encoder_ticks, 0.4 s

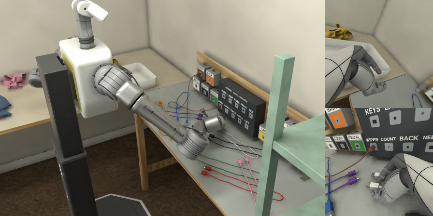R joints 36 44 -68 93 32 -16 82, 631 -81 815, -9 70 -71, 99 12 0, 11, tips 15 31 134, 17 70 136, 7 47 80, -11 44 71. L joints -39 46 -13 140 -38 -57 150, 381 419 981, 84 -22 -50, -26 -97 0, 12, tips 15 -30 134, 17 -71 136, 7 -47 80, -11 -44 71. Torso joints 791. Base. Camera -283 -1442 1916, 36 78 -52, 89 -45 -4
2453,2552,1271,3108,2416,1866,2979,11,15,31,134,17,70,136,7,47,80,-11,44,71,1600,2568,1896,3641,1620,1400,3760,12,15,-30,134,17,-71,136,7,-47,80,-11,-44,71,791,0,0,2048

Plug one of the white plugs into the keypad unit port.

2452,2551,1272,3107,2415,1865,2979,2,16,37,134,17,61,136,7,47,80,-11,43,71,1601,2569,1896,3641,1622,1399,3760,12,16,-30,134,17,-70,135,6,-47,80,-11,-44,72,791,0,0,2048
